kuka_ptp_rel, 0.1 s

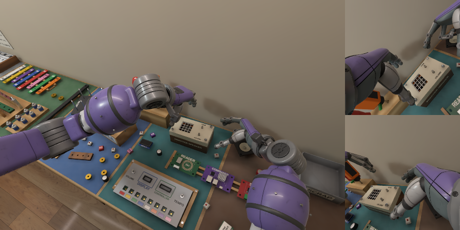R joints 51 19 -5 73 71 -64 5, 596 -129 92, -8 80 -59, 100 10 0, 92, tips 15 -7 124, 24 100 126, 6 100 126, -10 40 66. L joints 71 15 -50 95 17 -83 33, 588 11 141, 13 10 -99, -96 28 -10, 94, tips 14 8 124, 21 -101 125, 4 -101 126, -13 -101 122. Torso joints 456. Base. Camera 182 -197 630, 58 36 -74, 45 -89 -7

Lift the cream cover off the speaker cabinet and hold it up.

R: GRIP(92.6)
L: PTP_REL {A1 0.00, A2 -2.10, A3 0.40, A4 -2.16, A5 -1.36, A6 -1.32, A7 2.96}
